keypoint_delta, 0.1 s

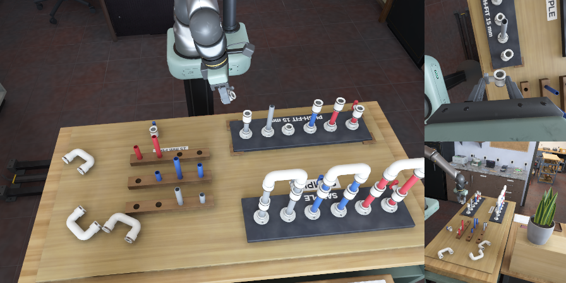R 17 630 649, 21 98 5, -1 6 -100, 45. Base. Camera 803, -3 80 60, 100 4 0

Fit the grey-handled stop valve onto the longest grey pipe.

R499484495535488495541488515 B500500500
